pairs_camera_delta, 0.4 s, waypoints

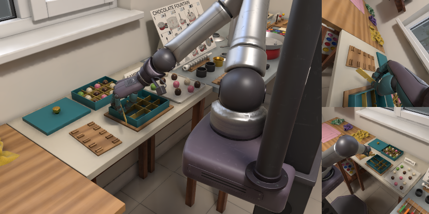R -132 10 1119, -19 70 69, -96 3 -29, 0, tips 15 42 123, 23 52 125, 6 53 124, -10 43 56, -22 42 51. Camera 1430, 2 -85 -52

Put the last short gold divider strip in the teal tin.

position x=+18 y=-25 z=+50 rotation rx=+0.2 ry=-24.2 rz=-14.6 thumb thumb_x=+7 thumb_y=+37 thumb_z=-23 index index_x=-5 index_y=-21 index_z=-12 middle middle_x=-1 middle_y=-18 middle_z=-11 ring ring_x=+0 ring_y=+0 ring_z=+0 little little_x=+0 little_y=+0 little_z=+1
